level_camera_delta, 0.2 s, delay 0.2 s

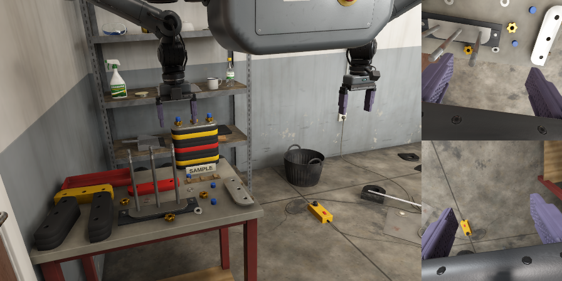R 500 293 1007, 0 100 0, -97 0 -24, 94. L -120 269 898, 1 100 0, 98 -1 22, 94. Base. Camera 573, -2 36 93, 100 5 0

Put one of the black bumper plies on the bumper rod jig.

R500500500500500500500 L437500488500411501500 B500500500
